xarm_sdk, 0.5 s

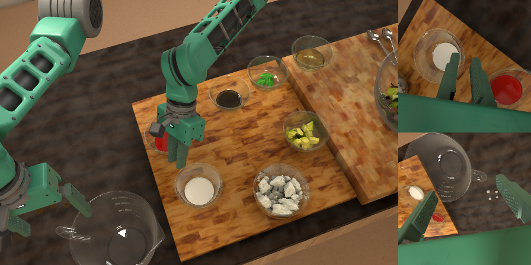R 422 -409 231, 11 9 -99, -7 -99 -10, 104. L 334 -163 93, 43 -29 -86, -87 -40 -30, 20. Camera 693 -210 862, -48 14 -87, 34 94 -3
right.set_servo_cartesian([422.3, -408.8, 230.5, -174.2, -5.9, -4.5])
right.set_gripper_position(850)
left.set_servo_cartesian([334.4, -163.3, 93.5, -160.6, -24.8, -73.6])
left.set_gripper_position(165)

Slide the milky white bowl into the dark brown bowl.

right.set_servo_cartesian([422.3, -408.7, 230.5, -174.2, -5.9, -4.5])
left.set_servo_cartesian([343.5, -155.1, 57.9, -160.6, -24.7, -73.6])
